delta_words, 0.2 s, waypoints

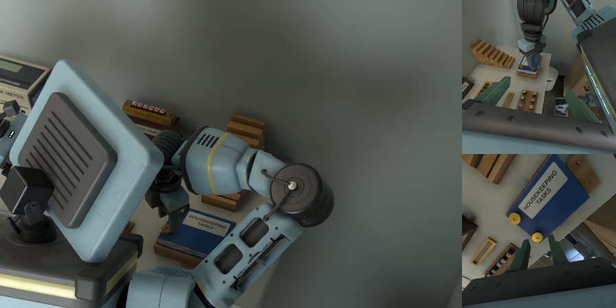R -134 1187 968, -2 100 1, 55 2 -83, 36. L -361 1040 989, 82 54 -19, -31 14 -94, 110. Base. Camera 1295, 0 71 70, 100 0 0

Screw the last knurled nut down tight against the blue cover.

R right 24 up 25 near 10 tipaway 5 ccw 11 tipleft 5 L right 1 near 1 tipaway 0
